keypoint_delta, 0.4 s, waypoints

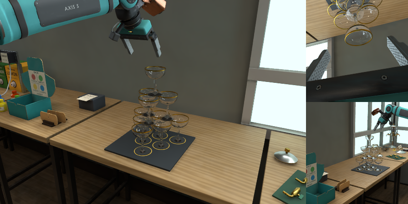R -33 125 875, 28 82 49, -86 0 50, 110. Camera 540, 0 34 94, 100 -1 0

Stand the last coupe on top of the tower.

done
